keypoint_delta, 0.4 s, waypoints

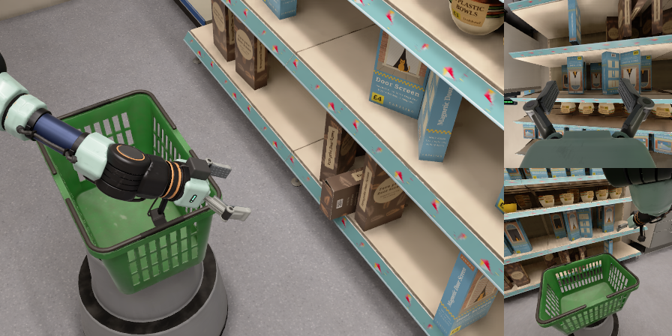R -31 902 777, 78 56 28, -34 0 94, 96. Base. Camera 1525, 0 73 68, 100 1 0

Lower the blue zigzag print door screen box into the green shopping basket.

R501500500500499500500499500 B584405528
